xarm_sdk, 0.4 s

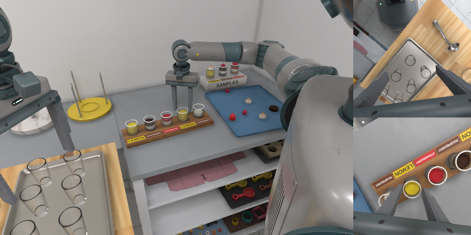R 508 -525 85, 0 -1 -100, 99 11 0, 54. L 551 112 315, 0 0 -100, 0 100 0, 128. Base. Camera 182 308 637, 33 -76 -56, -93 -37 -4
right.set_servo_cartesian([508.4, -525.5, 85.1, 180.0, 0.3, 96.2])
right.set_gripper_position(360)
left.set_servo_cartesian([551.1, 112.4, 314.8, 179.9, 0.0, -180.0])
left.set_gripper_position(850)
base.move(0.0, 0.0, 0.0)

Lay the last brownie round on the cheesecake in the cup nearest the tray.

right.set_servo_cartesian([504.6, -528.6, 98.3, 180.0, 0.2, 96.2])
left.set_servo_cartesian([551.2, 112.4, 314.8, 180.0, 0.0, -180.0])
